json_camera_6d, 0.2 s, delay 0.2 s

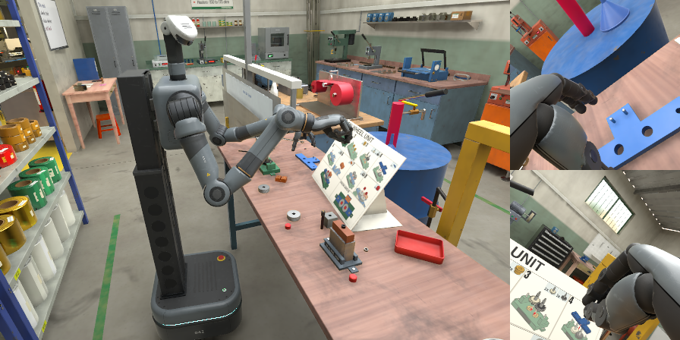R 311 -106 1027, 66 68 31, 75 -58 -32, 0, tips 16 41 123, 24 52 125, 6 50 124, -13 41 61. L 252 -123 1544, 12 89 45, -95 24 -22, 96, tips 17 11 122, 29 -104 124, 6 -105 125, -13 -40 67. Base. Camera 1485, -3 -90 -44
{"right": {"position": [0.311, -0.106, 1.027], "rotation": [0.037, -0.440, 0.897, 0.750, -0.581, -0.316], "gripper": 0.000, "thumb": [0.016, 0.041, 0.123], "index": [0.024, 0.052, 0.125], "middle": [0.006, 0.050, 0.124], "ring": [-0.013, 0.041, 0.061]}, "left": {"position": [0.252, -0.123, 1.544], "rotation": [0.304, 0.396, -0.867, -0.945, 0.240, -0.221], "gripper": 0.096, "thumb": [0.017, 0.011, 0.122], "index": [0.029, -0.104, 0.124], "middle": [0.006, -0.105, 0.125], "ring": [-0.013, -0.040, 0.067]}, "base": [0.000, 0.000, 0.000]}

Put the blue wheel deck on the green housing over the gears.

{"right": {"position": [0.311, -0.107, 1.026], "rotation": [0.036, -0.440, 0.898, 0.752, -0.580, -0.314], "gripper": 0.000, "thumb": [0.017, 0.044, 0.122], "index": [0.024, 0.050, 0.124], "middle": [0.006, 0.049, 0.124], "ring": [-0.013, 0.042, 0.061]}, "left": {"position": [0.253, -0.114, 1.549], "rotation": [0.302, 0.419, -0.856, -0.952, 0.178, -0.249], "gripper": 0.096, "thumb": [0.017, 0.011, 0.123], "index": [0.029, -0.104, 0.124], "middle": [0.006, -0.105, 0.125], "ring": [-0.013, -0.040, 0.066]}, "base": [0.000, 0.000, 0.000]}
